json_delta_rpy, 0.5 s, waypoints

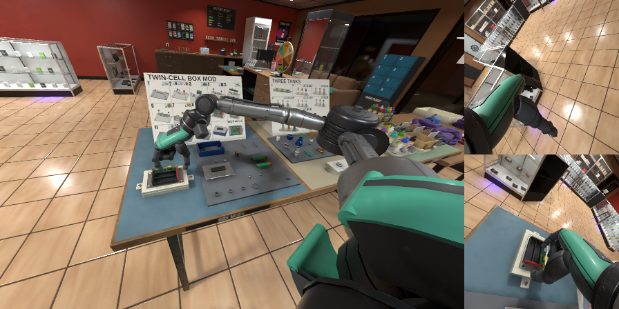R 509 -174 69, 1 2 -100, 51 86 2, 38, tips 15 11 124, 14 84 126, 6 44 74, -10 40 66, -21 39 60. L 478 360 297, 0 0 -100, -85 -53 0, 96, tips 15 12 123, 21 -106 124, 4 -106 125, -13 -107 122, -28 -104 102. Base. Head -40 30. Camera 132 -58 396, 58 -56 -59, -64 -76 9

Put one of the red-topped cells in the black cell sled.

{"right": {"position": {"x": -32.7, "y": -117.0, "z": 6.2}, "rotation": {"roll": 0.3, "pitch": -0.2, "yaw": -27.8}, "grip": 0.18, "thumb": {"thumb_x": -0.1, "thumb_y": 11.2, "thumb_z": 0.0}, "index": {"index_x": 0.1, "index_y": -16.3, "index_z": 0.1}, "middle": {"middle_x": 0.0, "middle_y": 0.0, "middle_z": 0.1}, "ring": {"ring_x": -0.1, "ring_y": 0.1, "ring_z": 0.1}, "little": {"little_x": 0.3, "little_y": -0.1, "little_z": -0.1}}, "left": {"position": {"x": -0.6, "y": -0.7, "z": 0.4}, "rotation": {"roll": 0.1, "pitch": 0.0, "yaw": 0.0}}}
